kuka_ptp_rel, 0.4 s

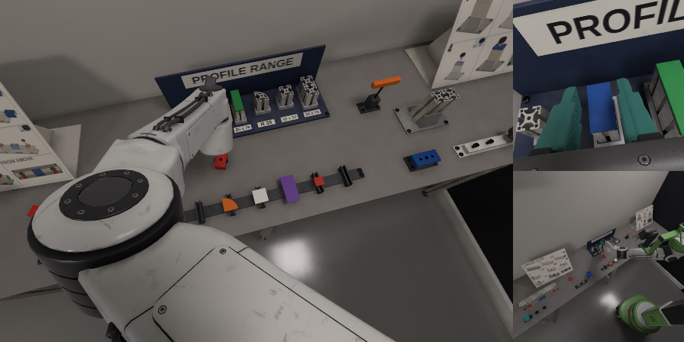R joints -63 77 122 72 -2 -22 81, 938 310 87, 81 17 -56, 21 -98 0, 38. Torso joints 578. Base. Camera 498 193 652, 36 -1 -93, -4 -100 0

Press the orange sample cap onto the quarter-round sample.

PTP_REL {A1 -0.40, A2 0.37, A3 0.08, A4 0.89, A5 -0.17, A6 -0.37, A7 0.08}
GRIP(40.1)
